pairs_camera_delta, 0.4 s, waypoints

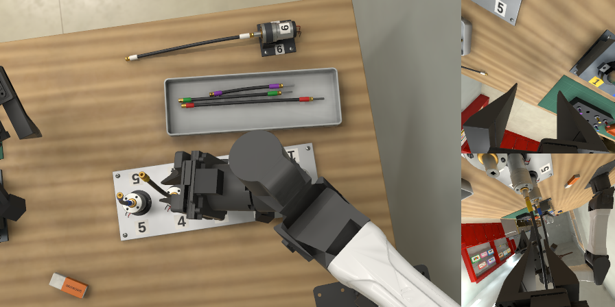R -86 54 657, -93 2 37, -6 98 -21, 22. L -320 -13 698, 2 -10 99, -91 41 6, 75. Camera 1642, 0 -10 -99

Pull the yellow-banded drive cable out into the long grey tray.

R: position x=-2 y=+1 z=+0 rotation rx=-0.1 ry=-0.2 rz=+0.0 grip=-22 | L: position x=+0 y=+0 z=+0 rotation rx=+0.0 ry=+0.0 rz=+0.0
